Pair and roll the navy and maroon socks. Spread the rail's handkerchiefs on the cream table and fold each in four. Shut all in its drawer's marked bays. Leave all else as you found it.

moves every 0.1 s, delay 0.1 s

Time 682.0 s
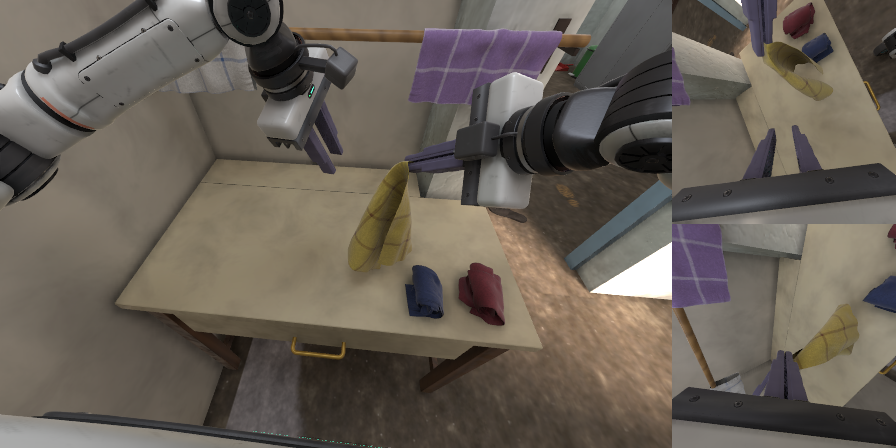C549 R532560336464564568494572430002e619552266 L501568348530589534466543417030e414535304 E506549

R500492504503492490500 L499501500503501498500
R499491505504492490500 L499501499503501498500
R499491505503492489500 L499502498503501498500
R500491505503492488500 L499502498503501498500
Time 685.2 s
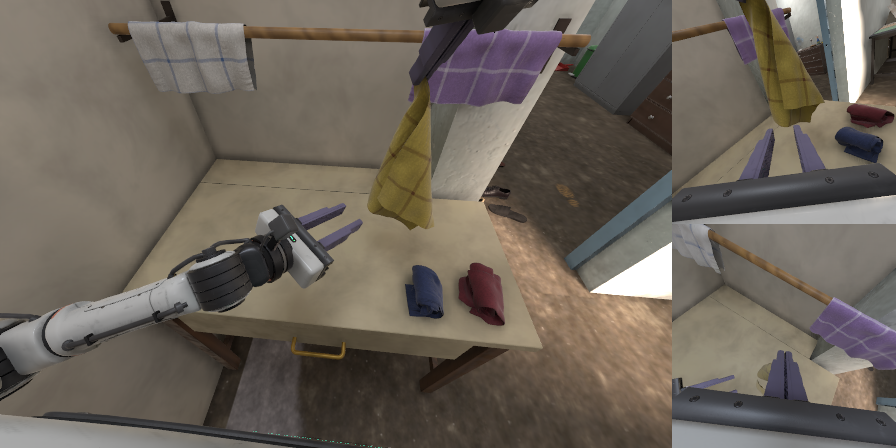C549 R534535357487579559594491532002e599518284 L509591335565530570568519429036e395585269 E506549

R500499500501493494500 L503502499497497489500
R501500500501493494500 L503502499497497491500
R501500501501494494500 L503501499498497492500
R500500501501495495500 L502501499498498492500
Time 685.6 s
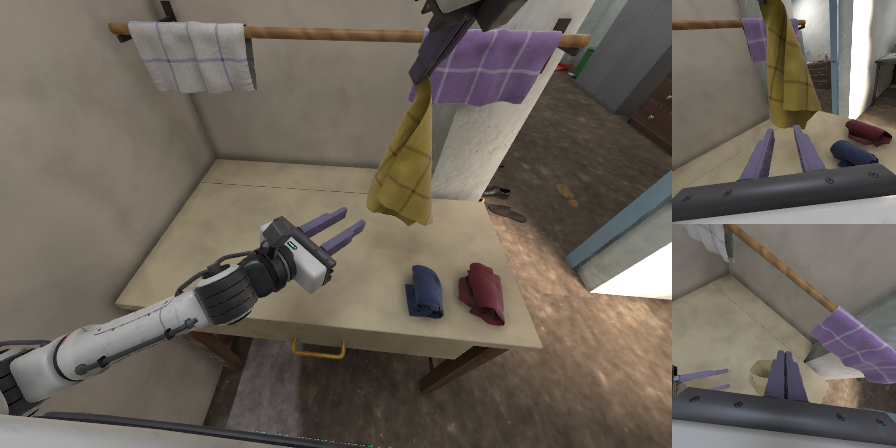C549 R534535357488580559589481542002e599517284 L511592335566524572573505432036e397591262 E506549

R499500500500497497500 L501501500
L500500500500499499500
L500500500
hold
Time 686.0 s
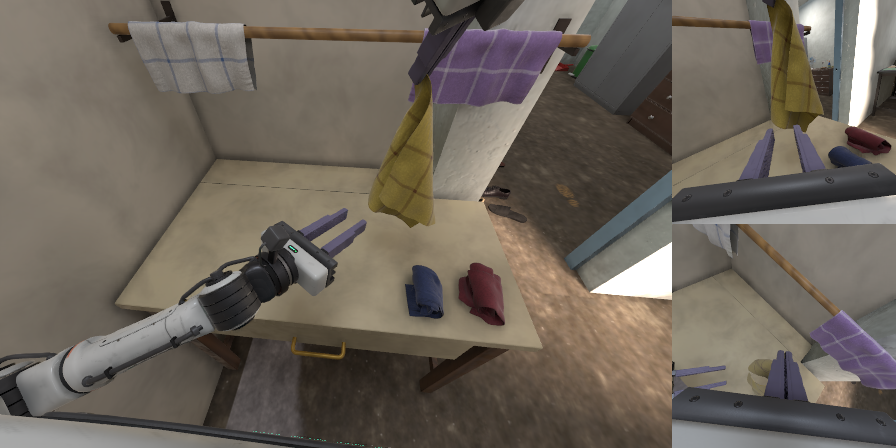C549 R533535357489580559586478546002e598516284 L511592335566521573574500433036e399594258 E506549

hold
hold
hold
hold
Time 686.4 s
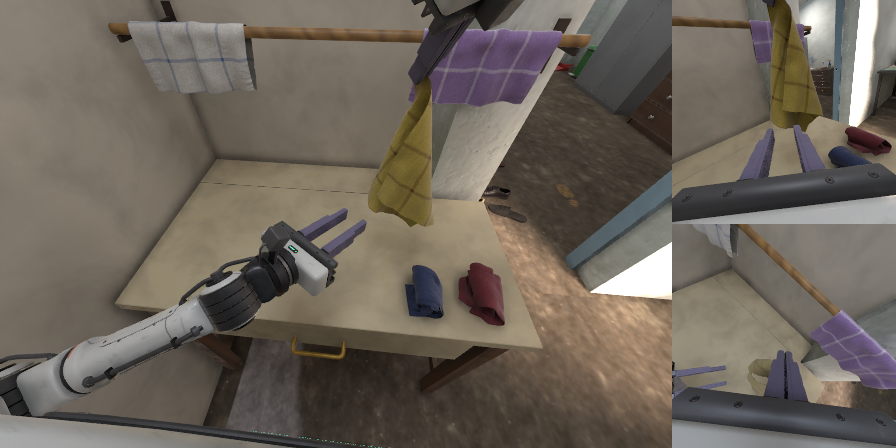C549 R533535357489580559586478546002e598516284 L511592335566521573574500433036e399594258 E506549

hold
hold
hold
hold
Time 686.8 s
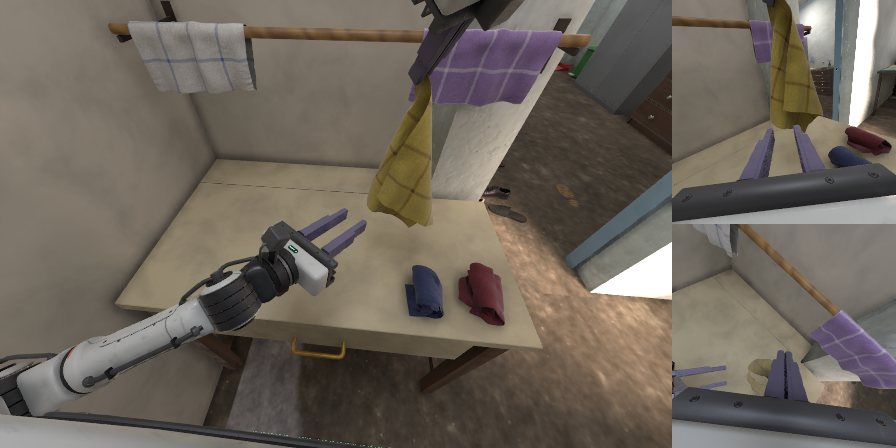C549 R534535357489580559586478546002e598516284 L511592335566521573574500433036e399594258 E506549

hold
hold
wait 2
L500499502500505500500
L500498503500509500500
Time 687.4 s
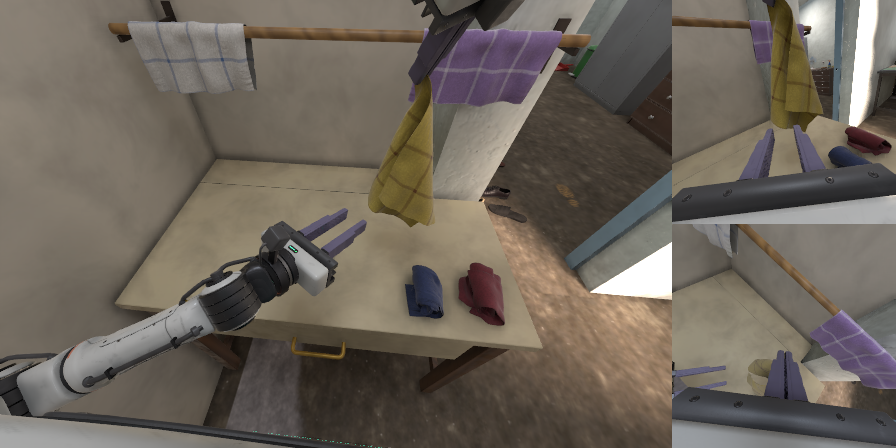C549 R534535357489580559586478545002e598516284 L511592335566521573574500433036e399594258 E506549

R500500500 L499498504500511500500
L499497505500513500500
L500496505500516500500
L500496505500517500500
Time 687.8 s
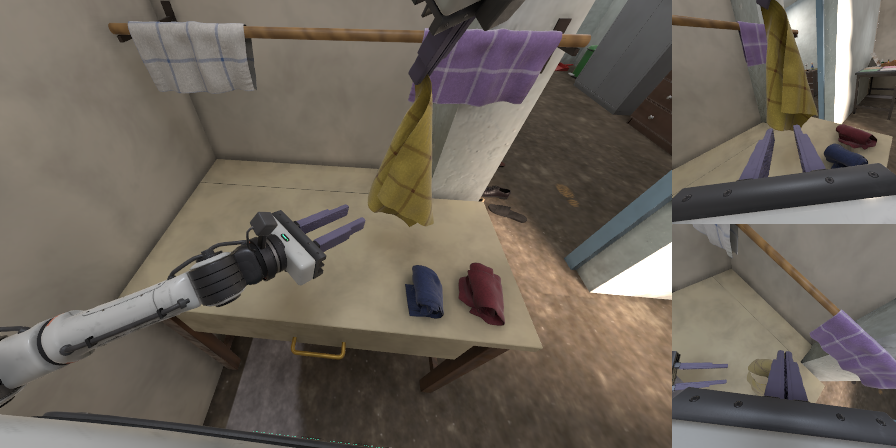C549 R534535357489580559586478545002e598516284 L511591336577521561562500422036e391583265 E506549

L500496505499515500500
L501496505499514500500
L501496505500513500500
L501496506500513500500
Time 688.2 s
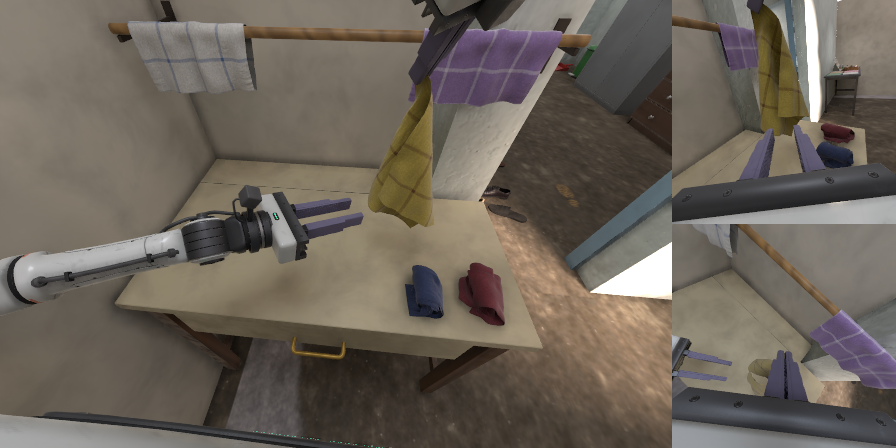C549 R534535357489580559586478545002e598516284 L512589338589521541542499409036e385562278 E506549

L503496505500514500500e513456527
L504496505500515501500e517464524
L506497505500517501500
L507496505500518500500
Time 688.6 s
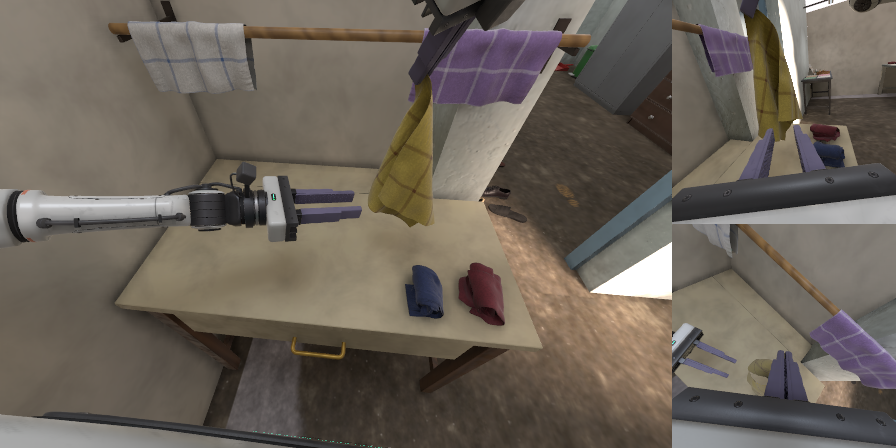C549 R534535357489580559586478545002e598516284 L512587341595520522523500403036e390543289 E506549

L507496505500518500500
L507496504500516501500
L507497504500514501500
L507497504500513500500
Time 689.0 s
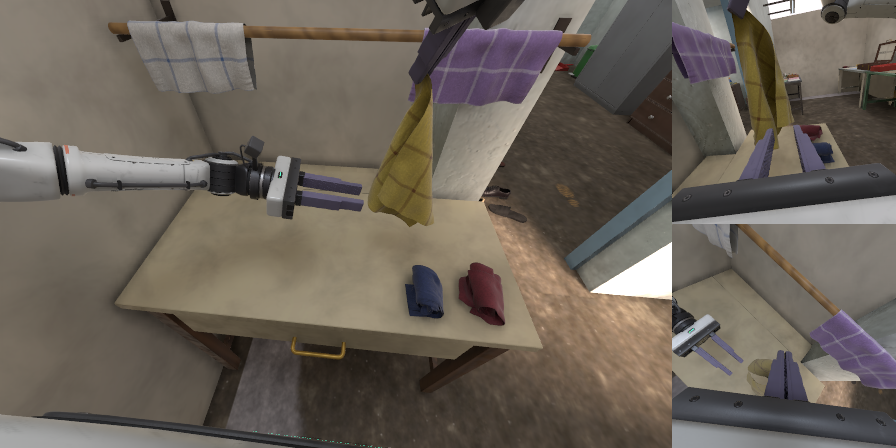C549 R534535357489580559586478545002e598516284 L515586343598521496496500400036e403536299 E506549

L507497503500511500500
L505498502500507500500
hold
hold
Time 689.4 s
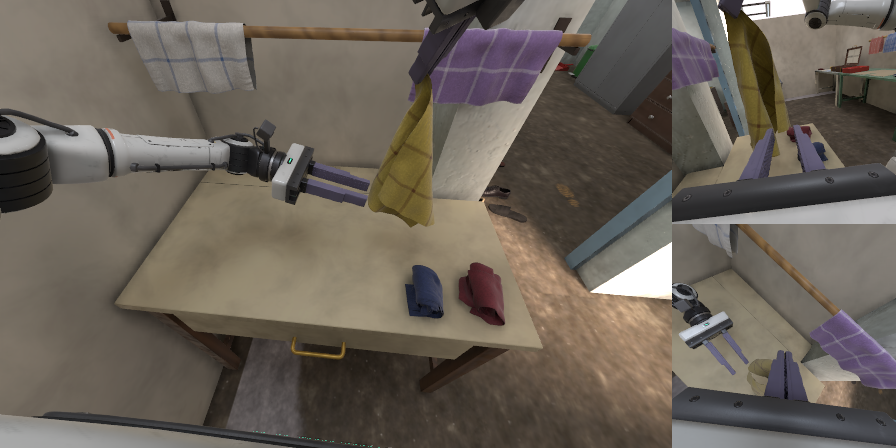C549 R534535357489580559586478545002e598516284 L518585345596521480480500402036e413537304 E506549

hold
hold
L502500498
L505501496
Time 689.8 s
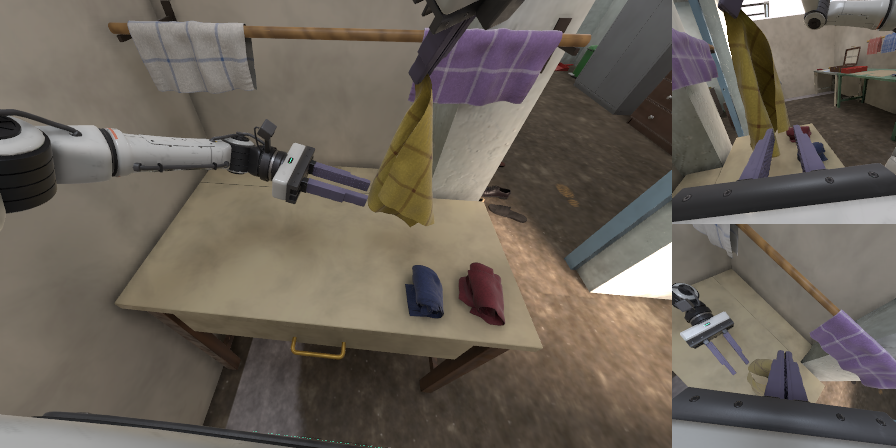C549 R534535357489580559586478546002e598516284 L518585345596521480480500402036e414537304 E506549

L507501497
L508501498500500499500
L508501502
L509501505
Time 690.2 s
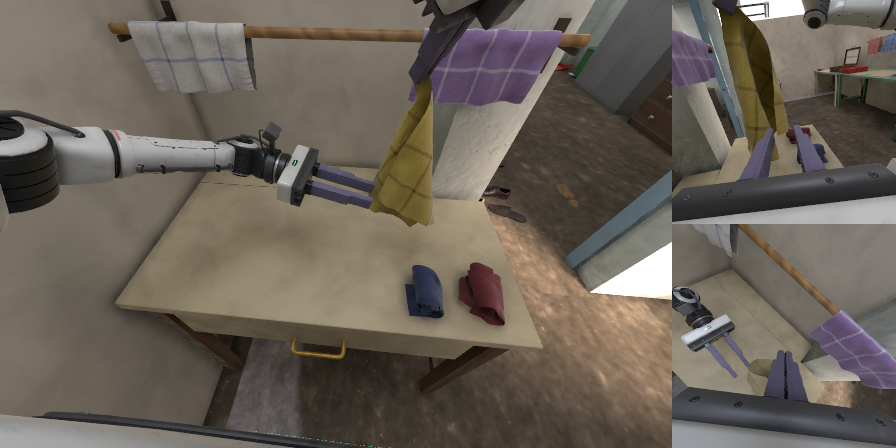C549 R534535357489580559586478545002e598516284 L521585344596520480480500402036e414537304 E506549

L510501503
L509501500
L509501498
L509502498
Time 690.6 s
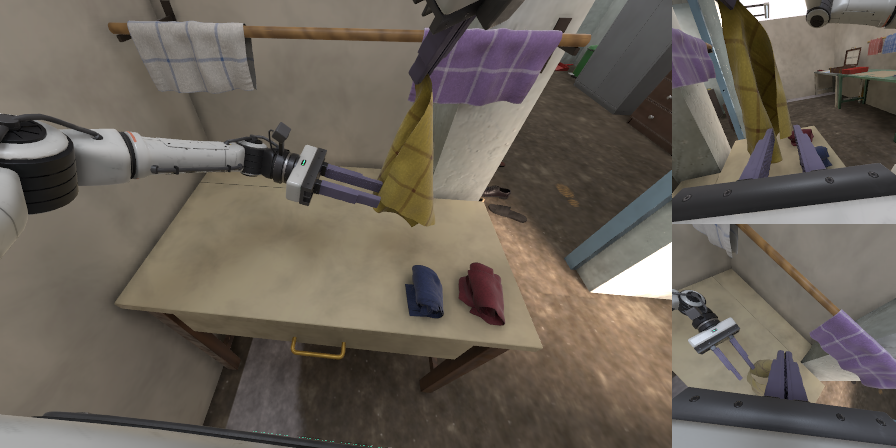C549 R534535357489580559586478545002e598516284 L525585345596520480480500402036e418539305 E506549

L509502498
L508501499
L505500499
hold
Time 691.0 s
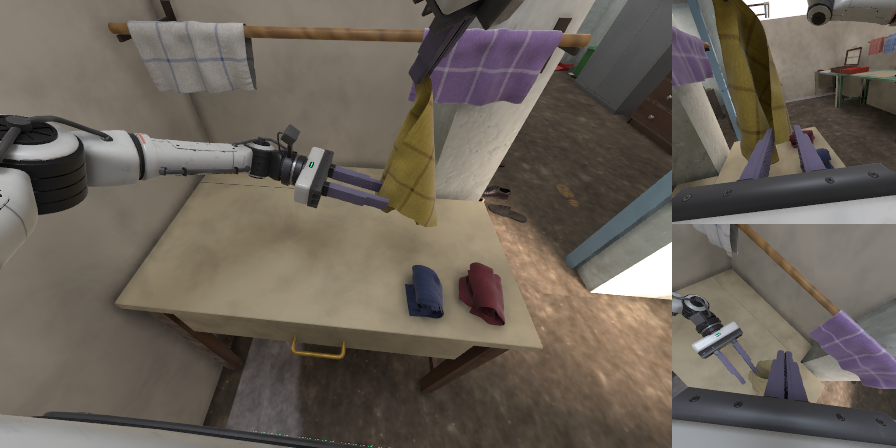C549 R534535357489580559586478545002e598516284 L528586344596520480480500402036e420539306 E506549

hold
hold
hold
hold
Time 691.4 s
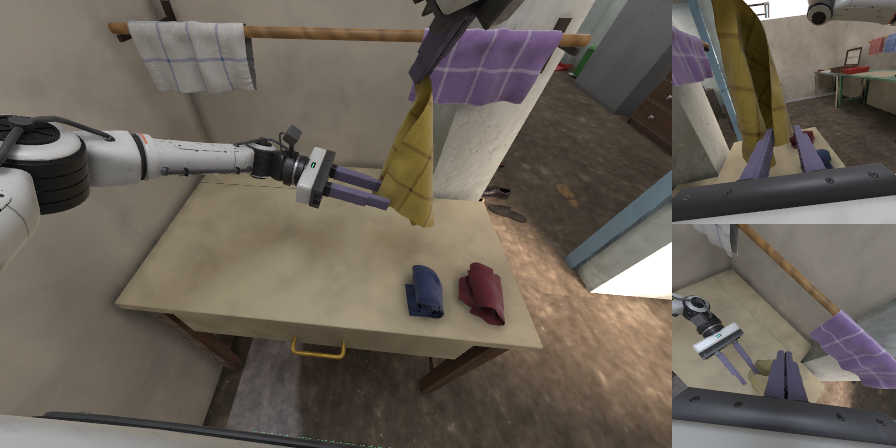C549 R534535357489580559586478546002e598516284 L529586344596520480480500402036e420539306 E506549

L499499500
hold
hold
hold
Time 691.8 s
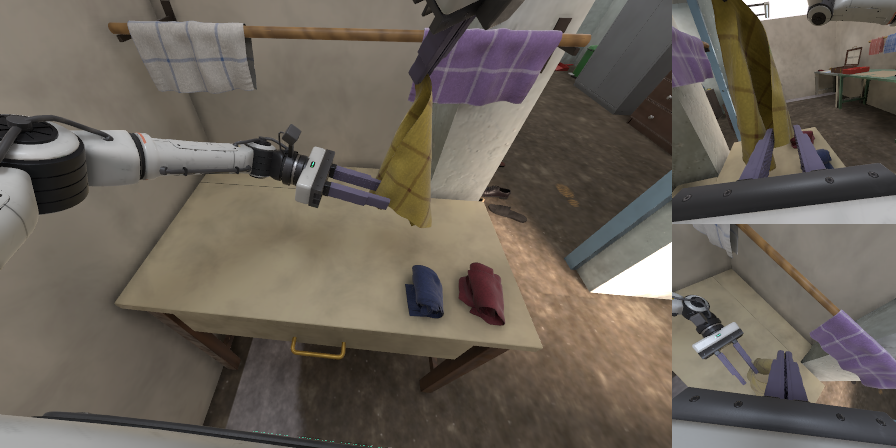C549 R534535357489580559586478546002e598516284 L529586344596520480480500402036e420539306 E506549

hold
hold
hold
hold
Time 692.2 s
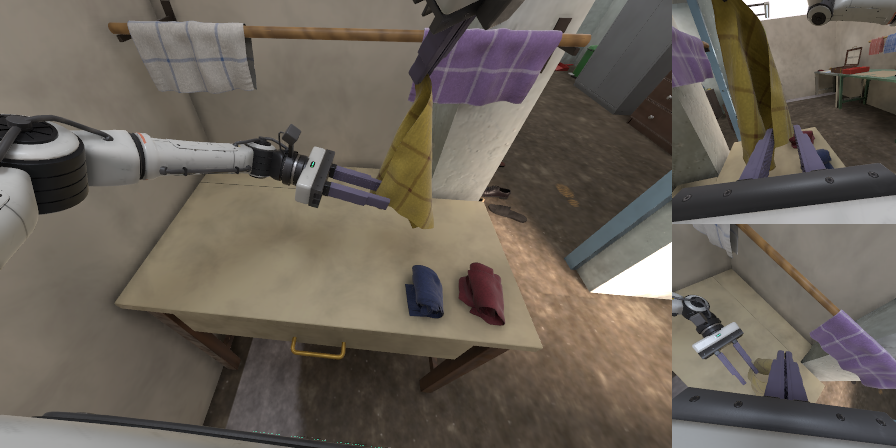C549 R534535357489580559586478545002e598516284 L529586344596520480480500402036e420539306 E506549

hold
hold
hold
hold
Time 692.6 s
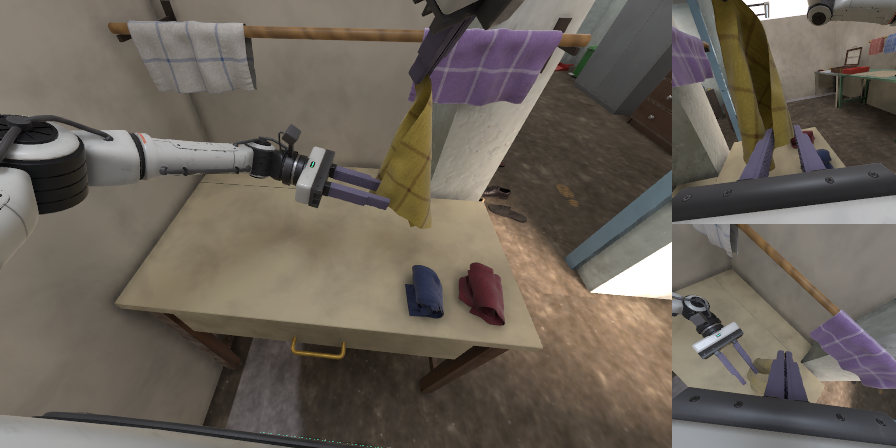C549 R534535357489580559586478545002e598516284 L529586344596520480480500402036e420539306 E506549

hold
hold
hold
hold
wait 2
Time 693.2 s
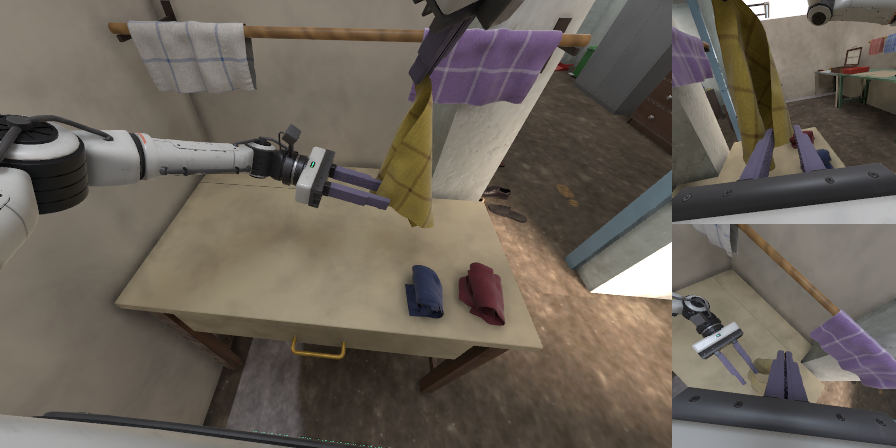C549 R534535357489580559586478545002e598516284 L529586344596520480480500402036e420539306 E506549

hold
L500500500500500500482
L500499501500500501464
hold
L500499501
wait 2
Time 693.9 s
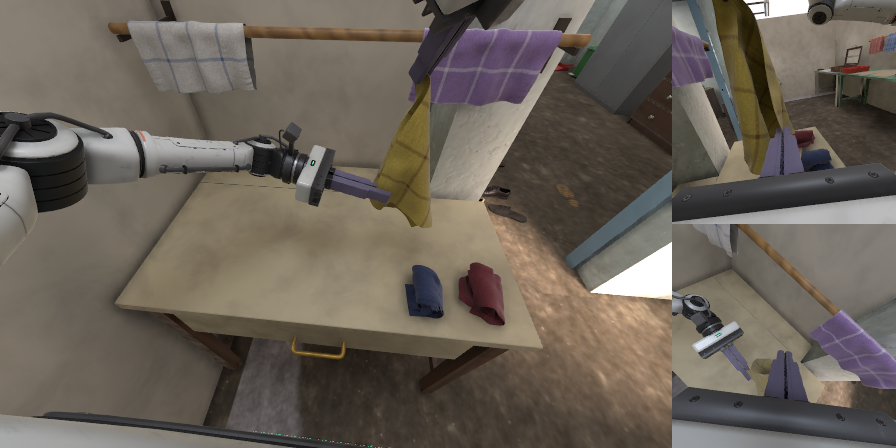C549 R534535357489580559586478545002e598516284 L529585344596521480480500402001e420538306 E506549

hold
hold
hold
hold
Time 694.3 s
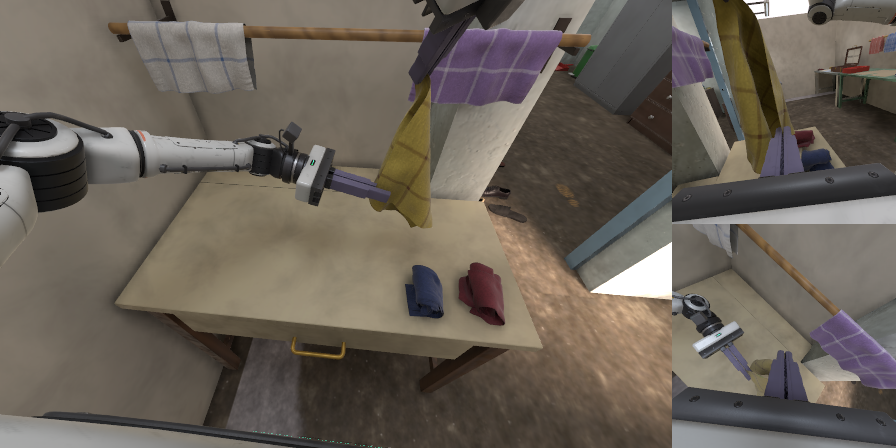C549 R534535357489580559586478545002e598516284 L529585344596521480480500402001e420538306 E506549

hold
hold
hold
hold
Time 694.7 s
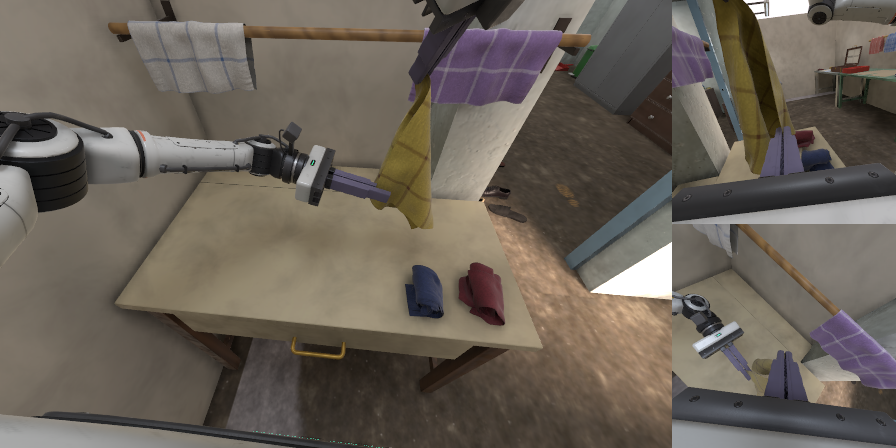C549 R534535357489580559586478545002e598516284 L529585344596521480480500402001e420538306 E506549

hold
hold
hold
hold
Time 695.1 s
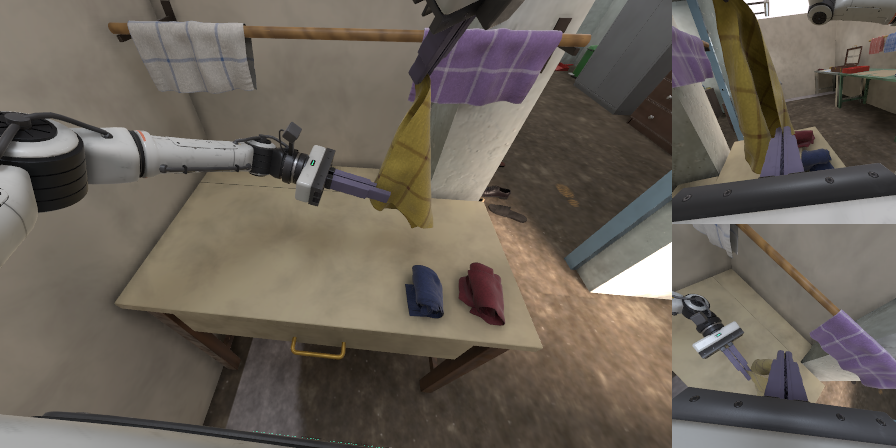C549 R534535357489580559586478545002e598516284 L529585344596521480480500402001e420538306 E506549

hold
hold
hold
R500500499500503502500 L499500500500496500500
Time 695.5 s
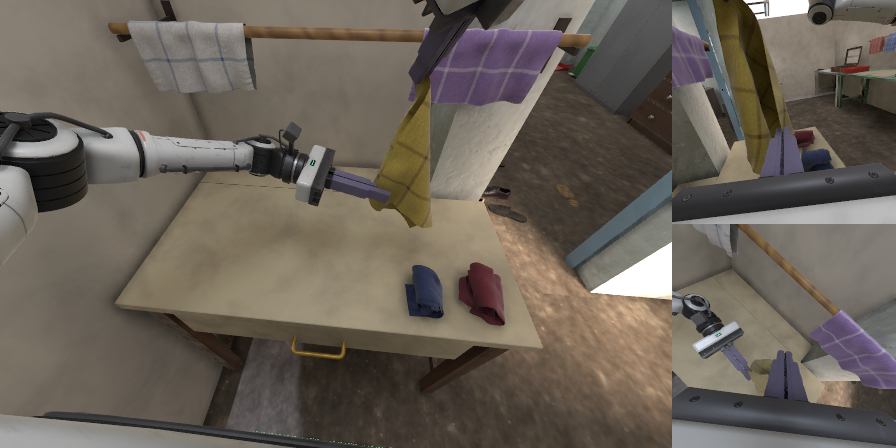C549 R534535357489580559586478545002e598516284 L529585344596521480480500402001e420538306 E506549

R500500499500506504500 L497500499500492500500
R500500498500507506500 L496499499501491500500
R500501498499508506500 L495499499501490500500
R500501498499509507500 L495500499500489500500e480498492
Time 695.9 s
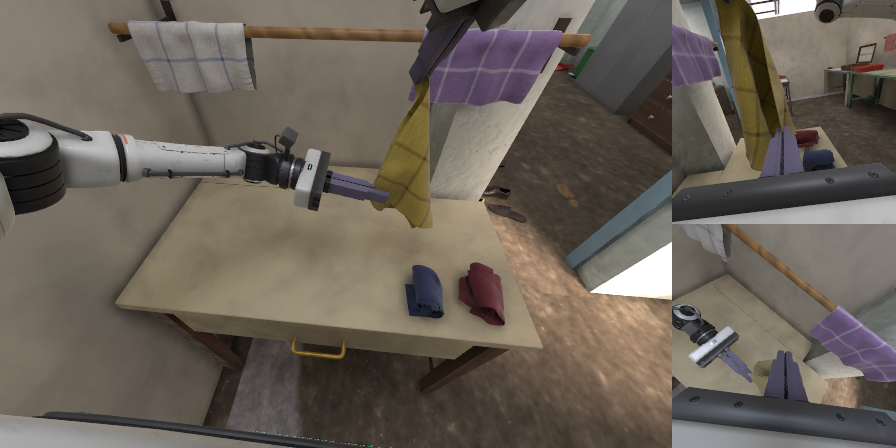C549 R534535357489579560591483539002e599517284 L528585344597521490489500401001e414538304 E506549

R499501498499509507500 L494500498500489500500
R500501498499510507500 L495500498500488500500
R500501498499511508500 L495500499500486499500
R500501497499512509500 L494499499500486499500
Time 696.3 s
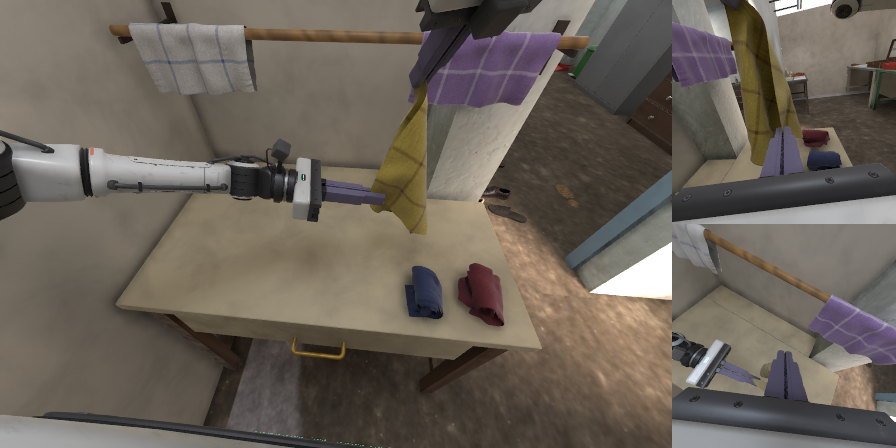C549 R534536356489579560596494526002e599518284 L525586343597521507507501400001e404539300 E506549

R500501497499512509500 L493499498500486500500
R500501498499512509500 L493499498500485500500
R500502498498513510500 L492499498501484501500
R500503497498513510500 L492500497501484502500
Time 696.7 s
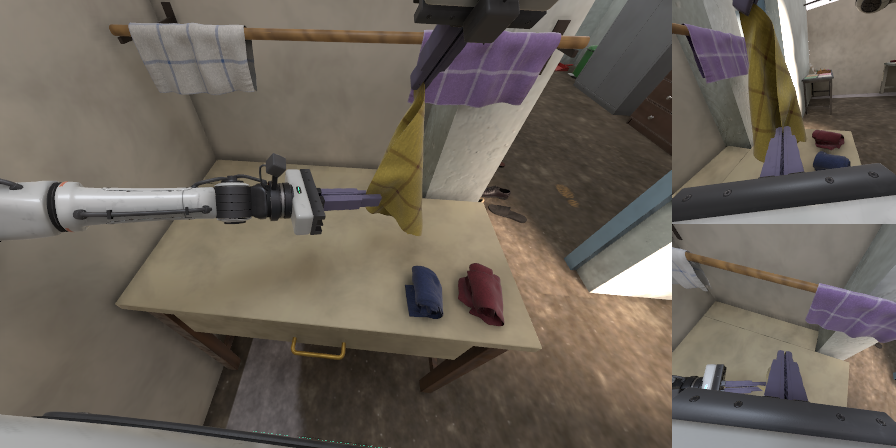C549 R533536355489578561599508508002e600520284 L523586342594521528529500404001e395549292 E506549

R501502497498513510500 L491500497501484502500
R501502497498514510500 L490498498502483502500
R501503497498514511500 L490497498502482502500
R500504497498514511500 L490497499502481502500
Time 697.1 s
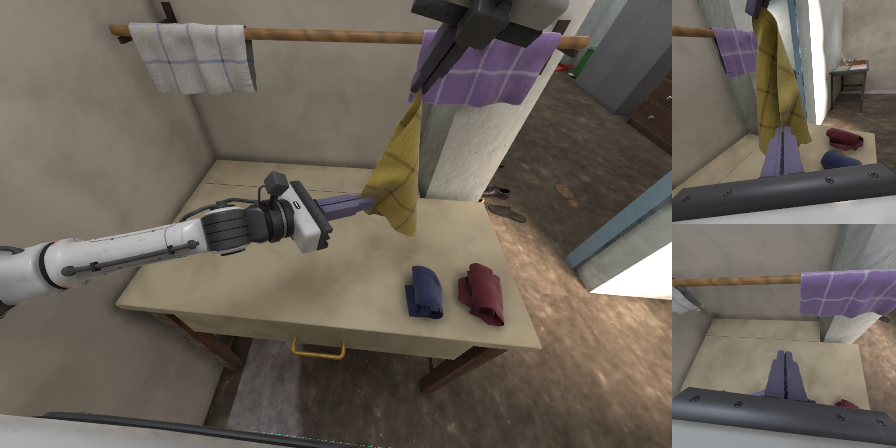C549 R534537354489579561596523487002e600521284 L519585341583523550551504414001e392569281 E506549

R501504497498514511500e503502498 L490496500503482503500
R500504497498513510500 L489496500503487507500
R500504497499512509500 L489497500503493511500
R499505497499512508500 L490497500504498515500
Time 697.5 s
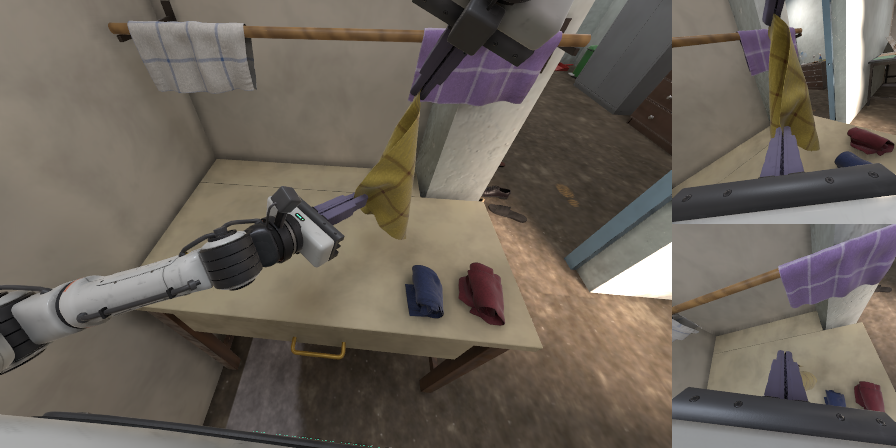C549 R534538352489579561586538466002e601522284 L514583340567525570570511429001e397580277 E506549

R500507496499511507500 L489497500504501518500
R500508496499510507500 L487496500504502519500
R501508496499510507500 L485495501504501518500
R501508496499511507500 L484494501504501518500
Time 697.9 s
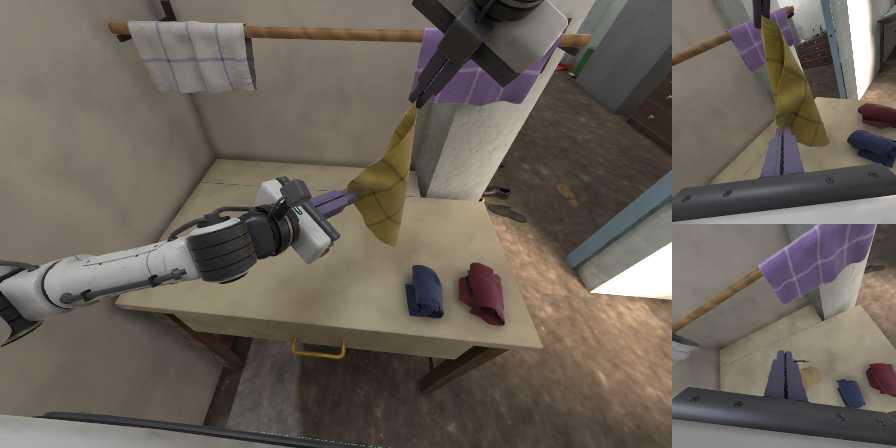C549 R534541351491578562574547452002e601524284 L509581340559536572565533431001e396572283 E506549

R500509496499511507500 L484493502504502518500
R500510496499510507500 L483493503504502518500
R500510496499510507500 L483492503504501518500
R500510496499510507500 L483491503504501517500
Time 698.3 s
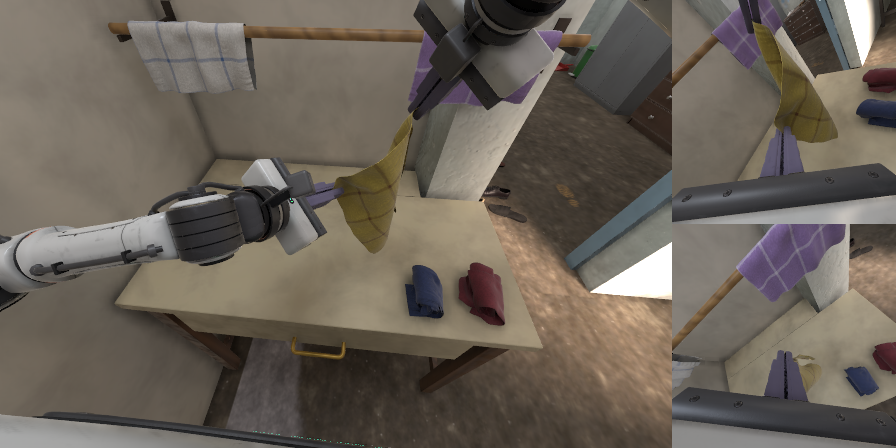C549 R534545349492578562560554441002e602527284 L502578341549546574551553433001e395563287 E506549

R500510496499510507500 L483492503504501517500e500478509
R501510497499510508500 L484493504501502516500
R501512496499511509500 L484493504499503514500
R500513496500512509500 L484493504497504513500
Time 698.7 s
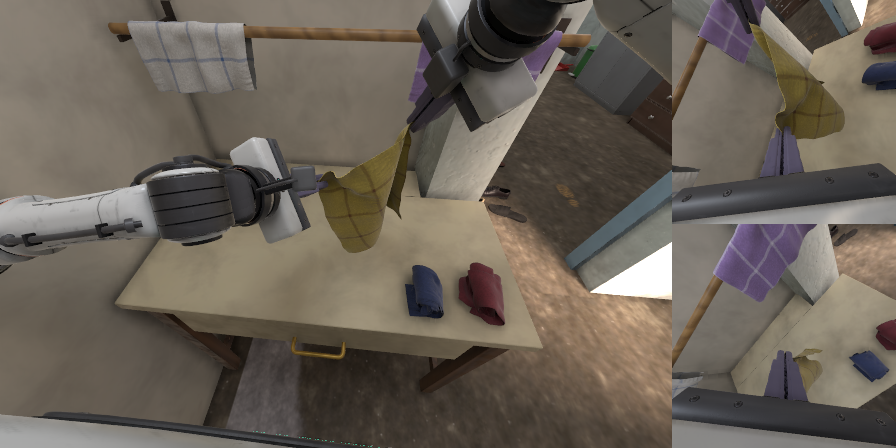C549 R534550347493578562544559432002e603531284 L494575343538554575534568435001e395554291 E506549

R500513496500512508500 L484492505496504513500
R500513497500512508500 L484492506496504513500
R500514497500512508500 L484493506496504512500
R501514497500511508500 L485493506497504511500
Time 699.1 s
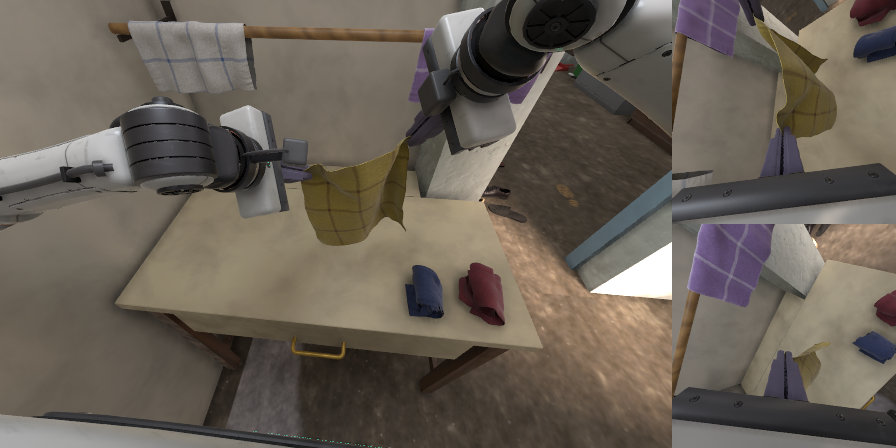C549 R534555345494577564522563426002e603536283 L487571345530564570516569430001e394545292 E506549

R500514497500510507500 L485492506497503510500
R500513497499509507500 L486492506497503510500
R500513497500508506500 L487493507497503509500
R501512498500508506500 L488494506498502508500
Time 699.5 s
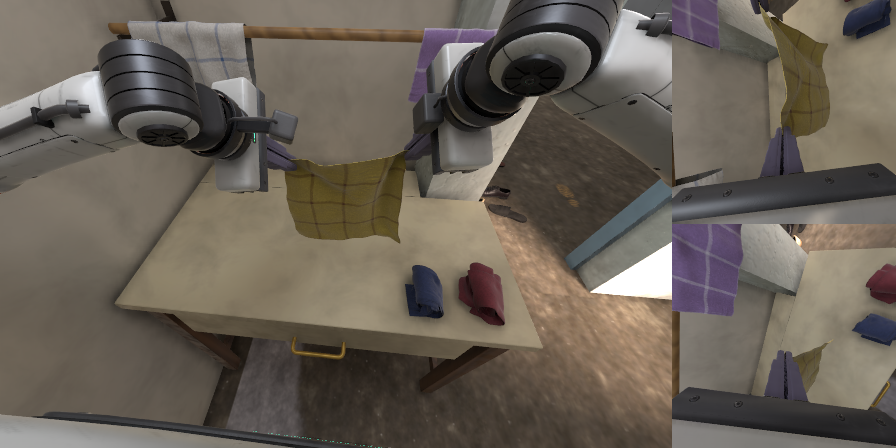C549 R534562344496576564503564424002e603541283 L480568347523572565501567426001e393540292 E506549

R501510498500507505500 L490495505498502507500
R500506498 L494497503499501505500
hold
hold
